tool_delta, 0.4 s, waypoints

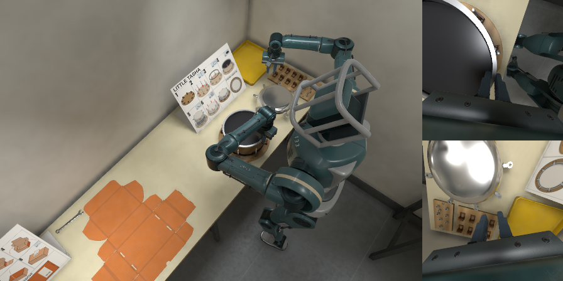R 250 1216 1089, 1 100 0, -98 0 20, 22. L 172 1249 690, -1 100 0, 76 1 -66, 10. Base. Camera 1381, -6 88 48, 100 6 0

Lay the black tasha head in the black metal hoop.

R500500500500500500500 L500502544501500500490 B500500500
